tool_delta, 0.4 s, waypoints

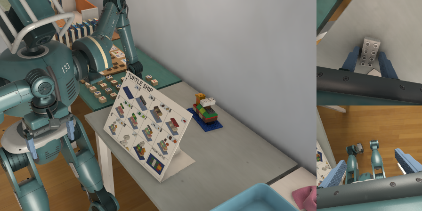R -299 683 785, 0 100 0, -73 0 -69, 110. L -98 1012 1469, 1 100 0, 92 -1 -38, 45. Base. Camera 1795, 1 57 82, 100 -1 0

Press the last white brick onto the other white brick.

R500500500 L500499504500500500500
